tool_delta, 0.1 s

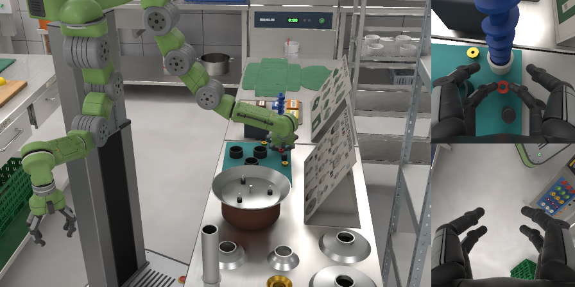R -483 950 1206, 0 100 0, 87 0 49, 60, tips 18 -38 147, 18 38 147, -18 38 147, -18 -38 147. L 248 1103 1968, 3 73 68, 100 0 -4, 75, tips 18 45 147, 18 -46 147, -18 -16 145, -18 17 146. Base. Camera 1149, -1 48 87, 100 3 0

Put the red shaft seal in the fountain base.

R479532491500500497501t500500500i500501500m500501500r500499500 L511500471498500503501t500500500i500500500m500517493r500483493 B500500500
